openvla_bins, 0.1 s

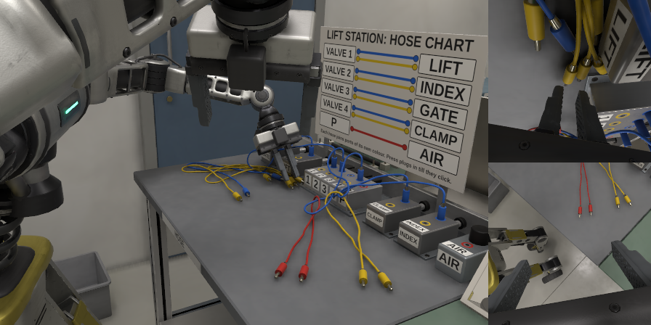R 12 -50 483, 4 63 77, 99 10 -13, 100. L 116 30 1103, 34 94 -10, 93 -32 18, 17. Base. Camera 431, 0 -94 -33

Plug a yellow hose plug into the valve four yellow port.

128 128 128 128 128 128 232 128 130 128 128 128 128 40 128 128 128
